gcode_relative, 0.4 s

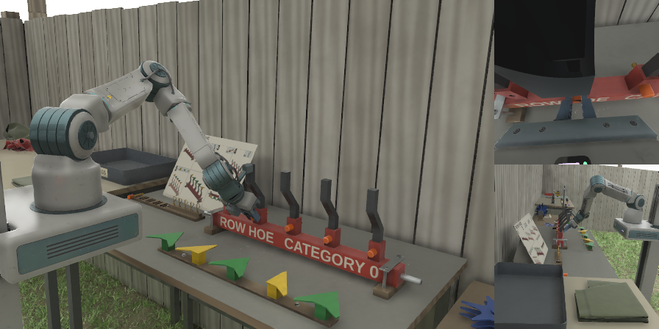R 587 -117 99, 71 0 -71, -1 -100 0, 16. Base. Camera -414 -930 552, 75 63 -22, 65 -76 2

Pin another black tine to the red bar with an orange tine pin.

G91 G1 X0.8 Y0.5 Z-0.2 A0.0 B0.0 C0.0 S29.9
